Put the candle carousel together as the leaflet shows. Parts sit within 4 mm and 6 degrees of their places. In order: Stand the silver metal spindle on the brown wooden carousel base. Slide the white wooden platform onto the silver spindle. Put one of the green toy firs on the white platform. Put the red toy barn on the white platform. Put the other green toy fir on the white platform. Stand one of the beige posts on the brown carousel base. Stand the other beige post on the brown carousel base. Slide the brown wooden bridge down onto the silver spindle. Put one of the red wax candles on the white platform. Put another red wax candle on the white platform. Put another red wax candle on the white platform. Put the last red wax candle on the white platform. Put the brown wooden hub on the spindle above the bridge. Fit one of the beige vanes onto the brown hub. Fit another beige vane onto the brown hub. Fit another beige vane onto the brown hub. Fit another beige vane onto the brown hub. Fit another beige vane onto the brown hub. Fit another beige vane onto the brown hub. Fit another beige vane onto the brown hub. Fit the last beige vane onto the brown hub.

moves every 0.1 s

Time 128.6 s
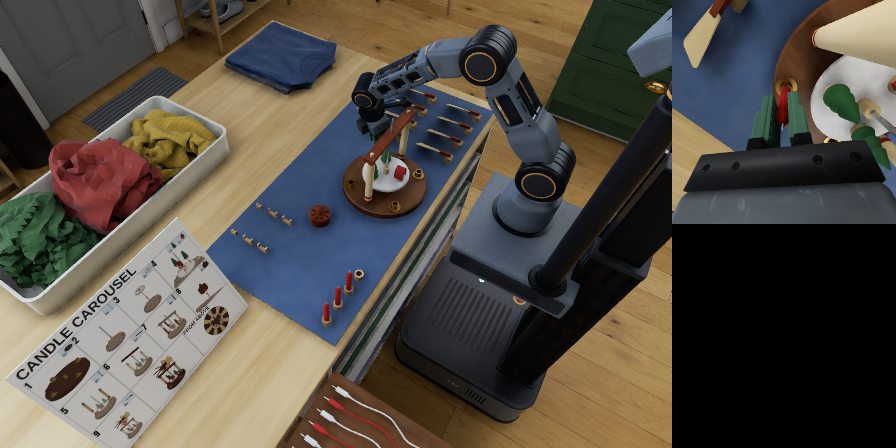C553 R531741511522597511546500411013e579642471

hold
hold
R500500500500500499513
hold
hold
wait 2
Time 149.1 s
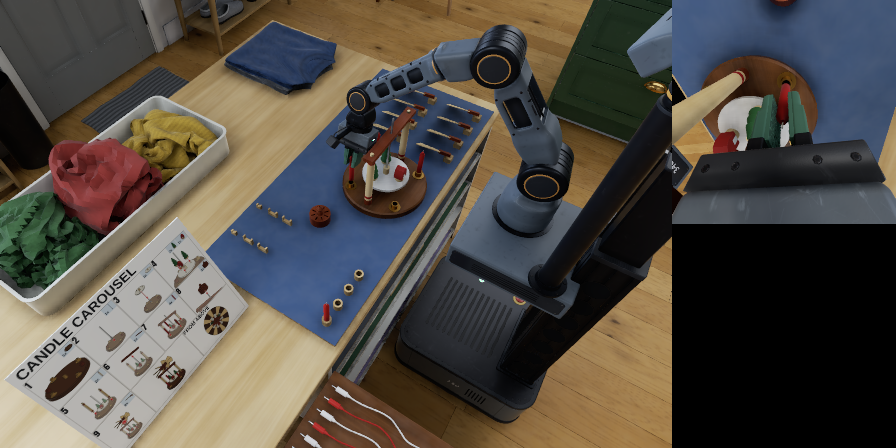C553 R511735480487597479416500555013e581638463

R500511500
R500508500
R499507500
R500504500
hold
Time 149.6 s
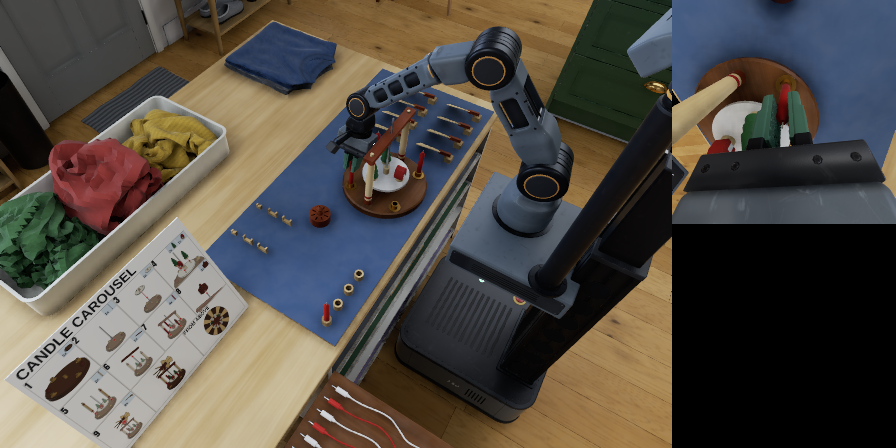C553 R511739480487597479416500555013e579639463

hold
hold
R500502500
R500505500
R500507500
R500506500
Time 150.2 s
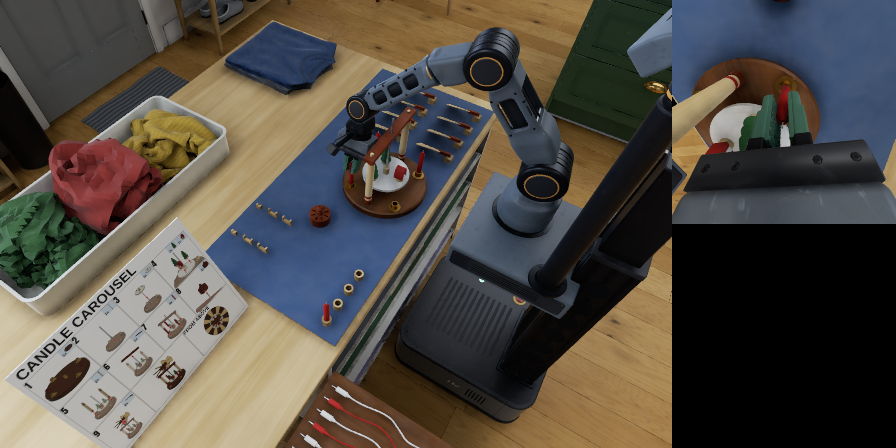C553 R511741480487597479416500555013e578640464

R500504500
hold
hold
R500500500500500500513
hold
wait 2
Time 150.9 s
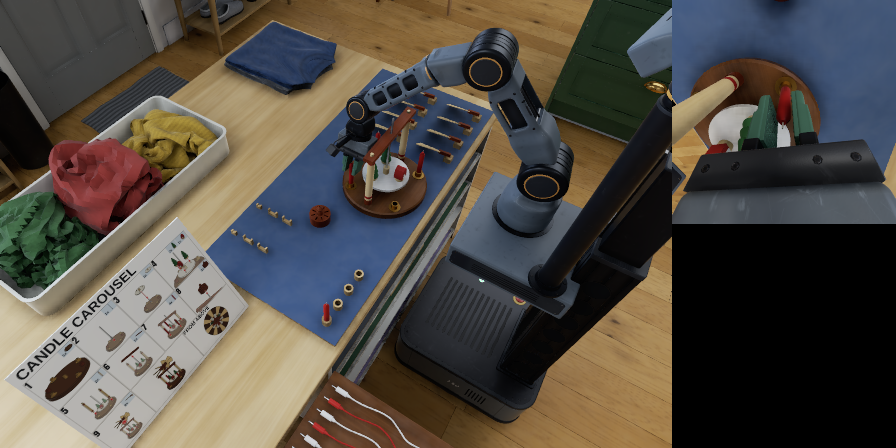C553 R511742480487597479416500555024e578640464

hold
hold
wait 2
R500490500
R500479500
R499473499
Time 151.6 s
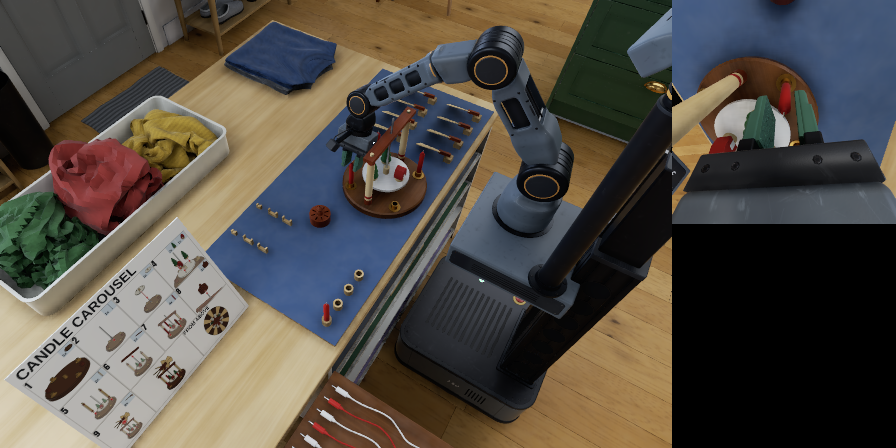C553 R511736480486597479416500555026e580639463

R496473497
R484479488503500502500
R472487479506501503500
R463494471508502504500
R462500468508502504500
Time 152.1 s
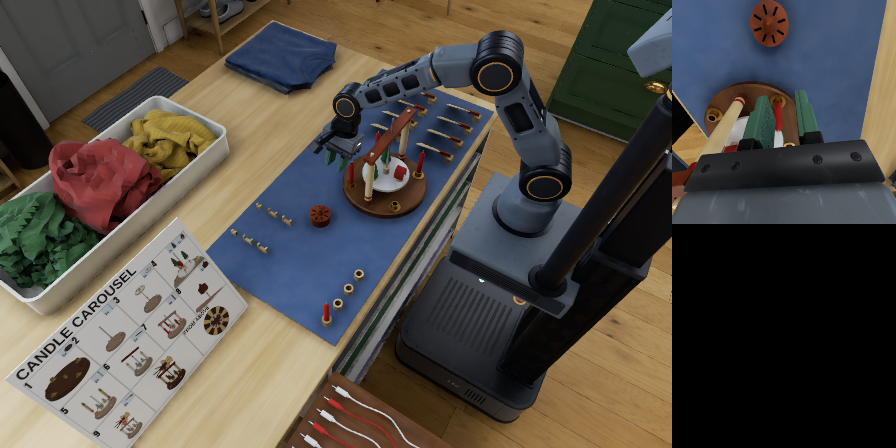C553 R500728472482598488417492556026e579638457

R465501463507504504500
R469499458505508503500
R475496454502511502500
R480495451499513501500
R486494450497514501500
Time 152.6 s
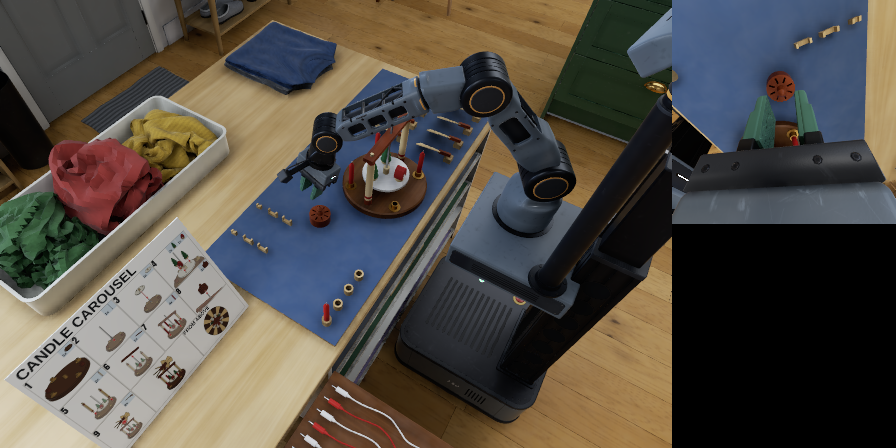C553 R484727448478597498428485567026e572642446

R490493449496516501500
R495495448495517500500
R499498448495517500500
R505500449496517500500
R509501448496518500500
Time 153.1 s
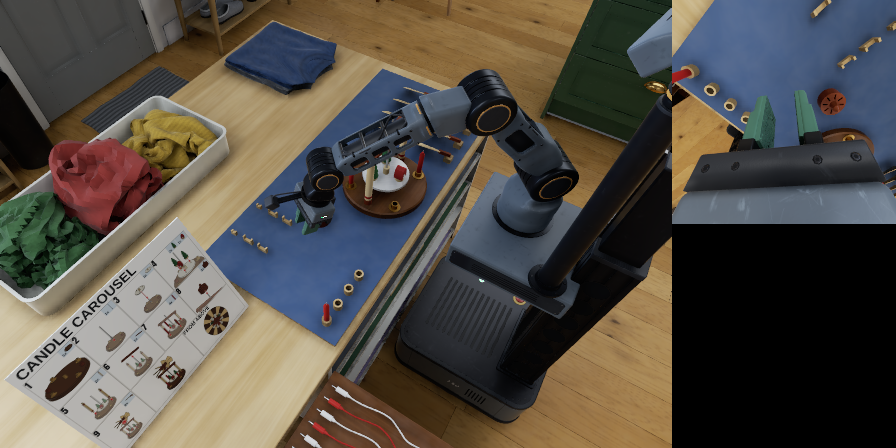C553 R482725417477597499456491589026e570644435

R513504448496518500500
R515506450496518500500
R518508451496518500500
R519509452496518501500
R520510454497517501500
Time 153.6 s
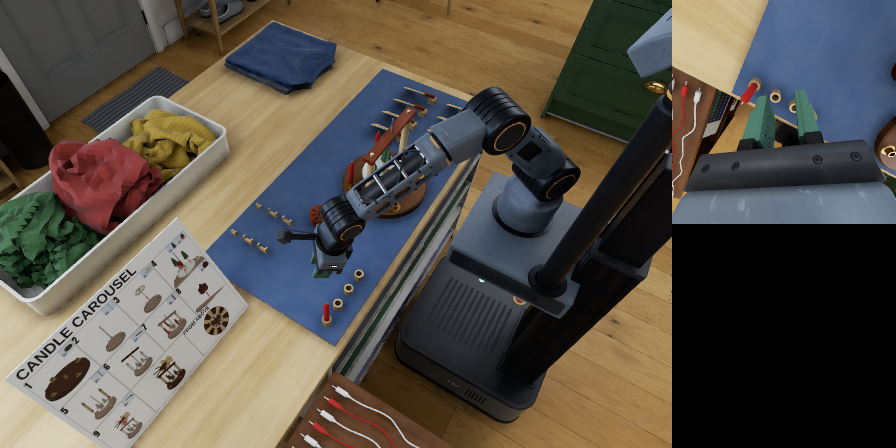C553 R490728392476597500486496599026e573645423

R520510458497515500500
R517508468497512500500
R512505478498508500500
R506503489499504499500
R502501497
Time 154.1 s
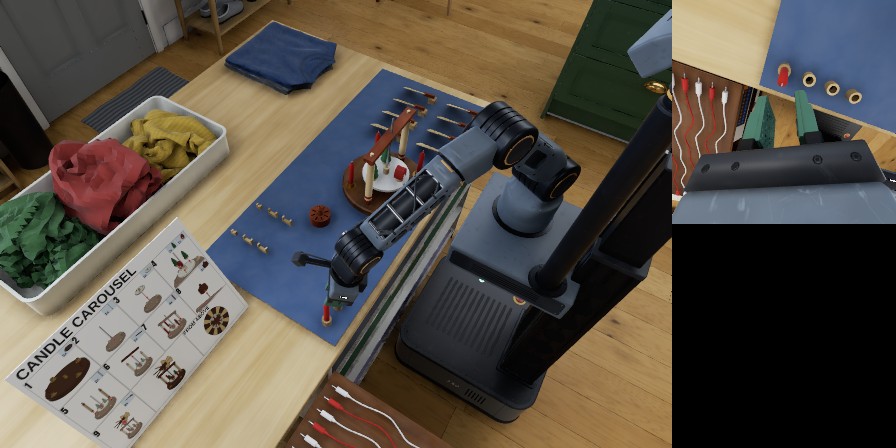C553 R498732376476597502505499600026e575647415

R500500500
hold
R499501500
R498508500
R496515500
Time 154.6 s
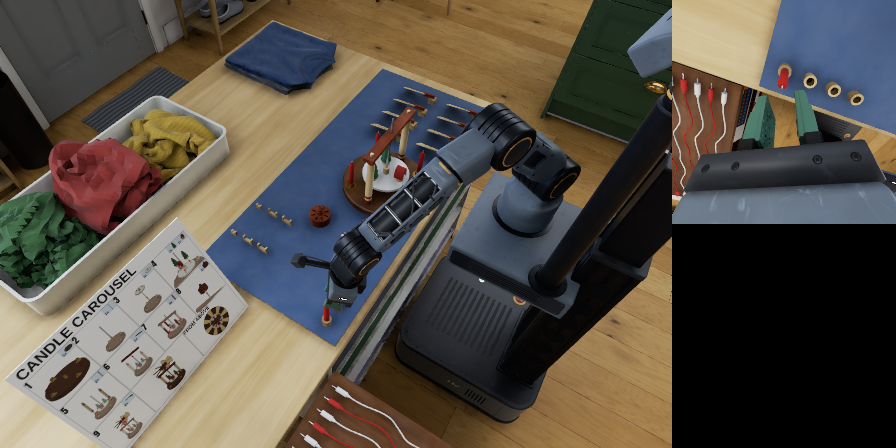C553 R497734376476597502505500600026e574647415

R494520500
R494523501
R495522501
R496518501
R496513500
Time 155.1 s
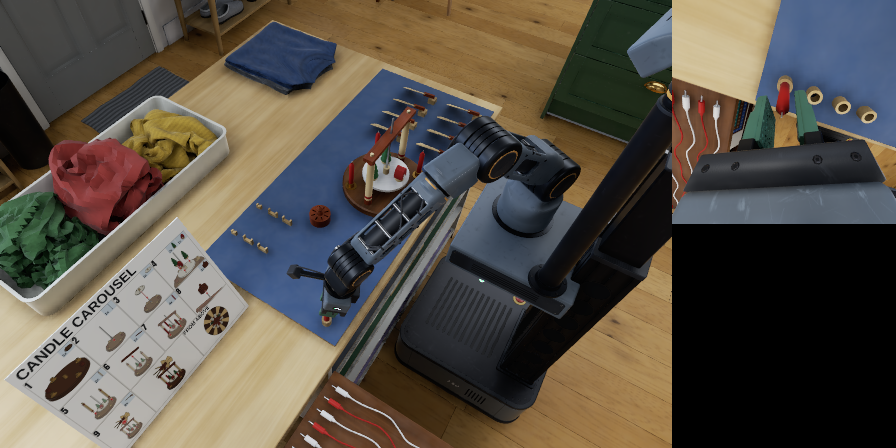C553 R495745377476597502505500600026e569653413

R497510500
R499506500
hold
R500500500
hold
R500500500500500500474
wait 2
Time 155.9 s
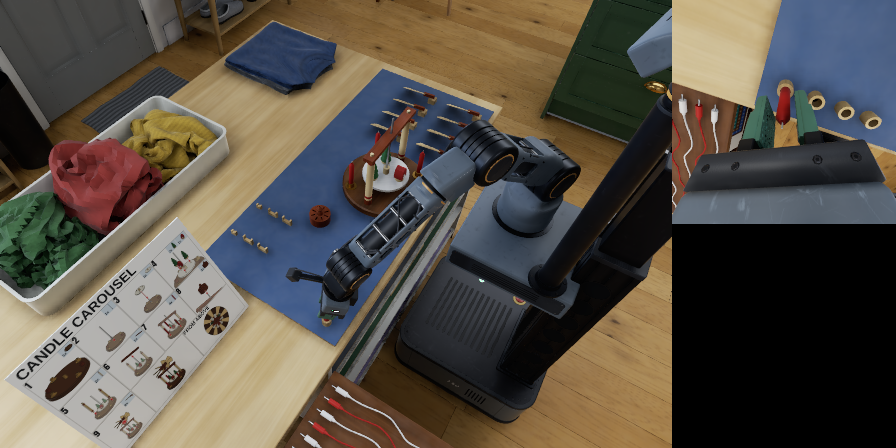C553 R494748376476597502505500600026e568655412

hold
hold
hold
hold
hold
R500490500
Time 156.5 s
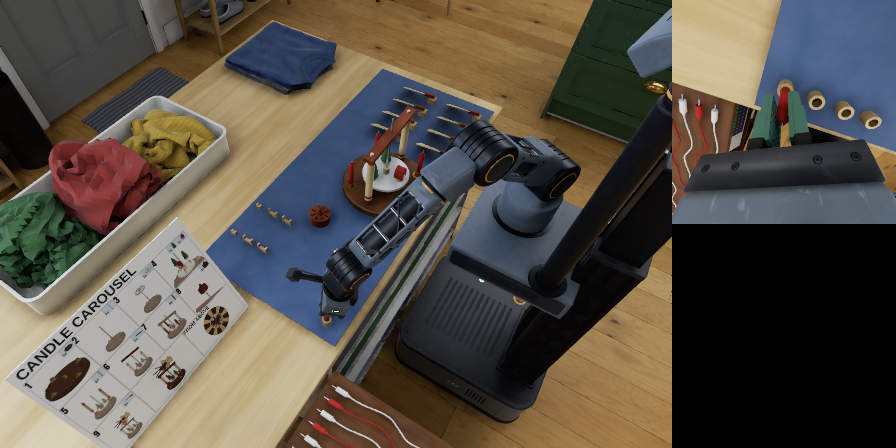C553 R494748376476597502505500600013e568655412

R500480501
R503474505500502501500
R506475511500504500500
R513481524500509500500
R520490537500513500500
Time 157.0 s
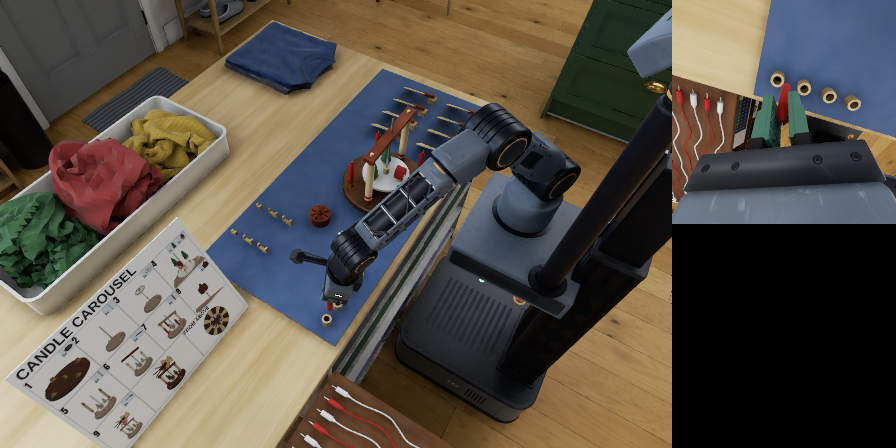C553 R496737380476597502510500600013e574647417

R524494544500515500500
R525497546500516499500
R525498545500516499500
R525498545501516499500
R525497545501516500500
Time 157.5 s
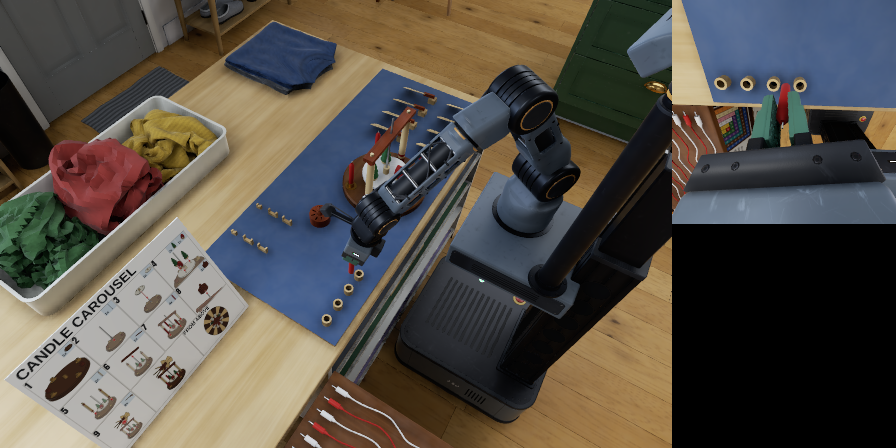C553 R511734407478597510541500591013e584635428

R525497546500516500500
R525498546500516499500
R525498545501517499500
R524498545501516500500
R525497545500516500500
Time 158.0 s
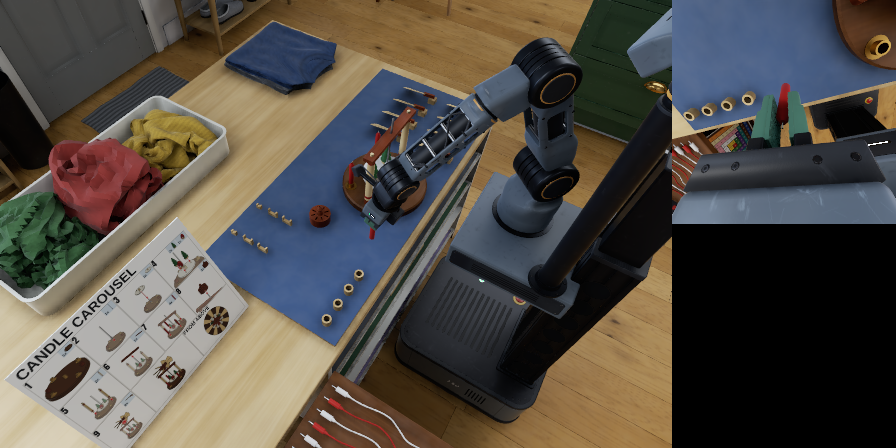C553 R525732431482597516566500575013e596628438

R525497546500517499500
R525498545500516499500
R524498543501515500500
R523497541501515500500
R518498532500512500500
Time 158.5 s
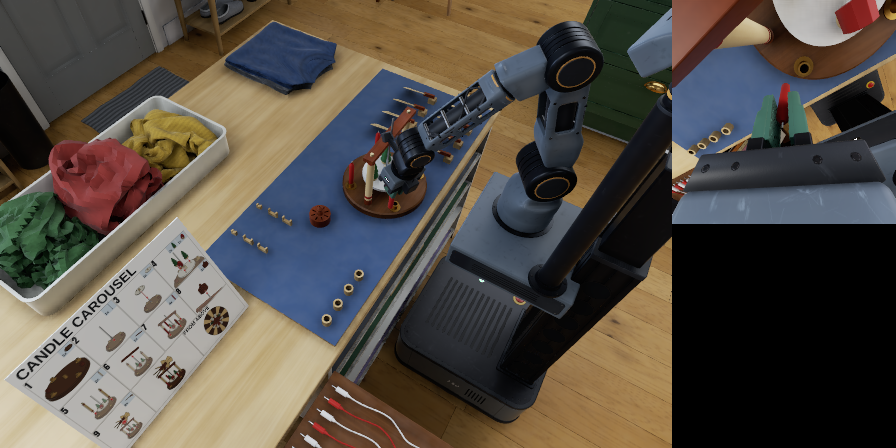C553 R537731453487597520584500554013e606625444

R512499522500508499500
R506499511501504499500
hold
hold
hold
